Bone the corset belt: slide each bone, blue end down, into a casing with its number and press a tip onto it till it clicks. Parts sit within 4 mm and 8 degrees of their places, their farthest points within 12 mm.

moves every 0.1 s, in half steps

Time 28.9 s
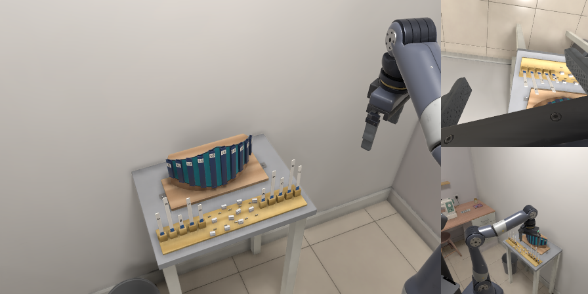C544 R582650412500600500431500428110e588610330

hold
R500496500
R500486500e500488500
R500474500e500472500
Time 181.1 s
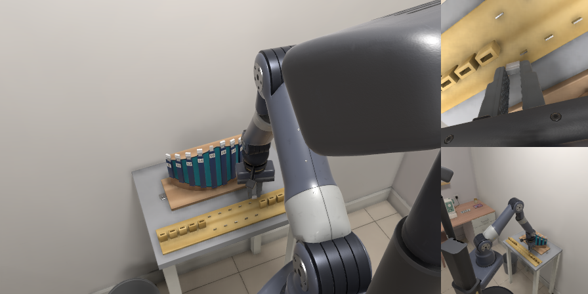C544 R515739445500600500400500490016e525606409

R478410502498494499500
R469408507498494499500
R461408509500494500500
R458412512500494500500
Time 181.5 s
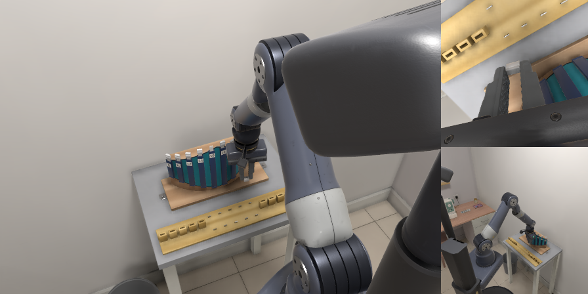C544 R508719447500600500401500485016e524595398

R452412513500492500500
R447416515500492500500
R444420516500494500500
R441422519500494500500
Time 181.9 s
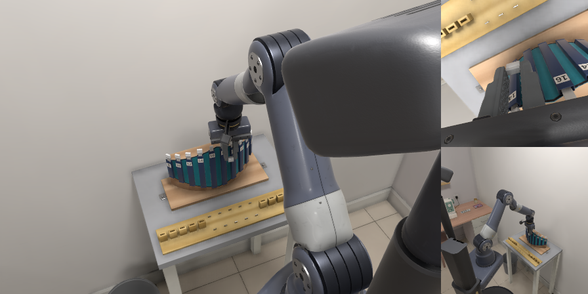C544 R496701450500600500402500480016e522589390

R441430523500492500500
R441440526499492502500
R451462524499494502500
R469486520500494500500
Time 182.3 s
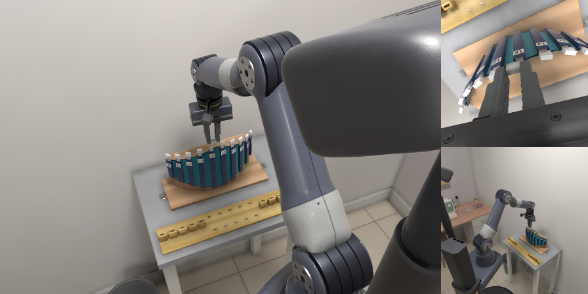C544 R484690455500600500403500475016e518589389

R486500513500494500500
hold
hold
hold
hold
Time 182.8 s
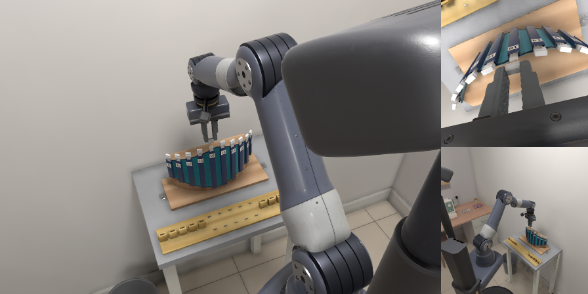C544 R483690457500600500404500473016e517591391

R503506499502500501500
R503512499
R502516501
R500516500
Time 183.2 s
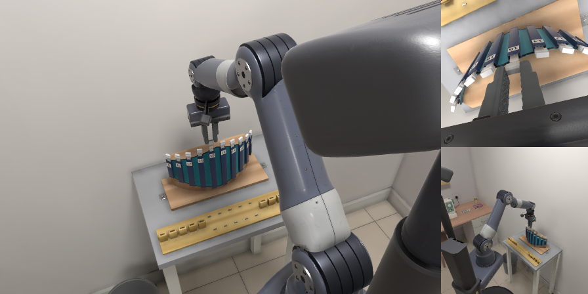C544 R483693457500600500404500473016e516591391

R501516498
R501518498
R501518498
R501516498
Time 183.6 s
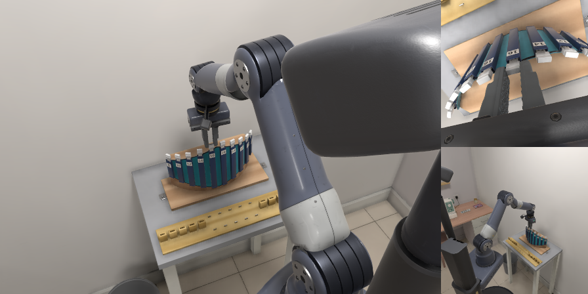C544 R483696457500600500404500473016e516593393

R503512499
hold
hold
R503506499500500500510
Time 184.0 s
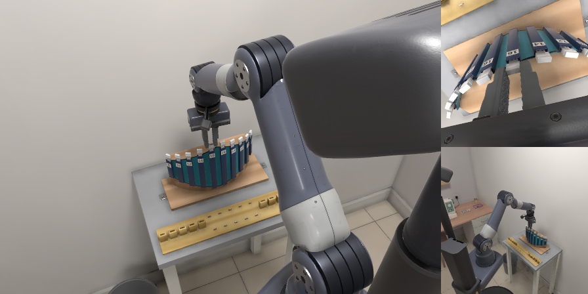C544 R483696457499600500404500473016e516593393

R503498499
hold
R501496498
hold
R501496498
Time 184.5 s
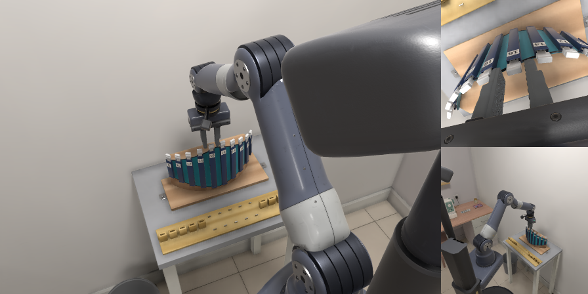C544 R483696457500600500404500473026e516593393

R501492498
R501482498
R502454496
R503428495
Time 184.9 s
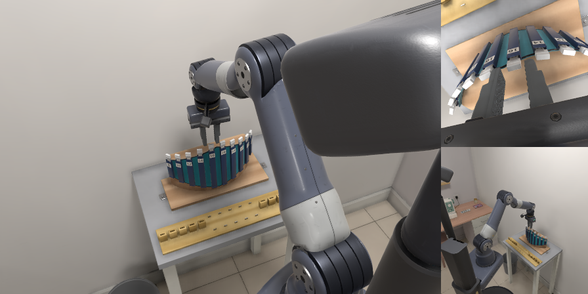C544 R483692457500600500404500473026e517591391

R506410492
R507410490
R506418488
R506428488
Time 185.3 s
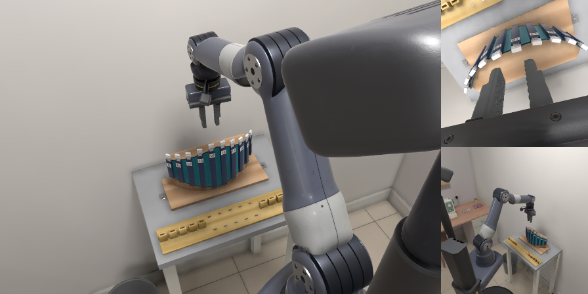C544 R484673455499600501404500473026e520585384

R505452491
R505476494
R502492496
hold
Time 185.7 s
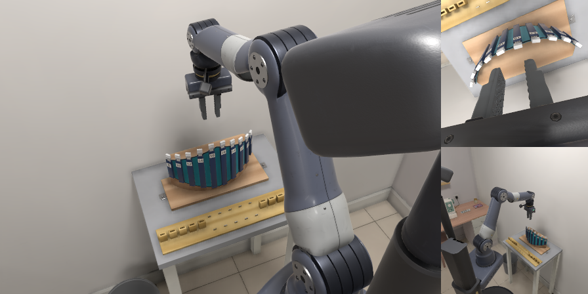C544 R485666453500600500404500473026e521583381

hold
hold
hold
hold
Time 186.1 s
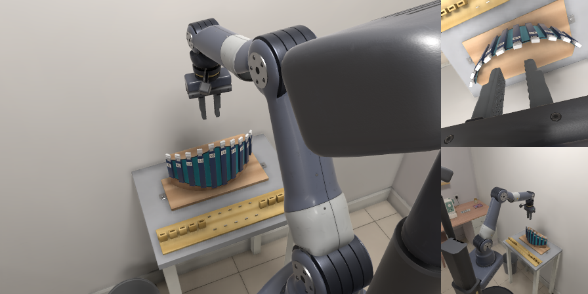C544 R485666453500600500404500473026e521583381

hold
hold
hold
hold
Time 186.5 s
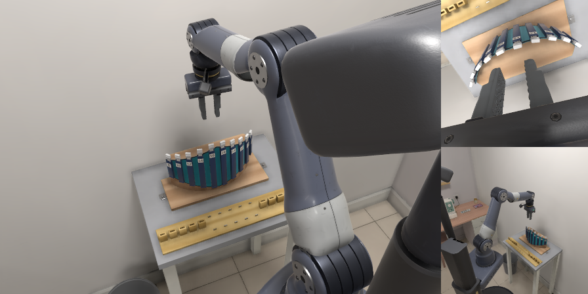C544 R485666454500600500404500473026e521583381

done
